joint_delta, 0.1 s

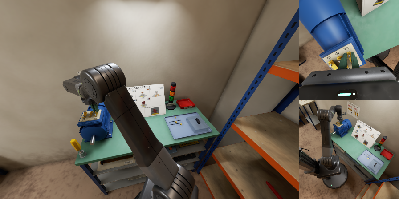R joints -75 47 54 0 78 65, 283 590 245, 0 0 -100, 18 -98 0, 12. Torso joints 482. Base. Camera -89 37 739, 75 31 -59, 38 -93 0

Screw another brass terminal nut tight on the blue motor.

R500501498500502795494 B500500500
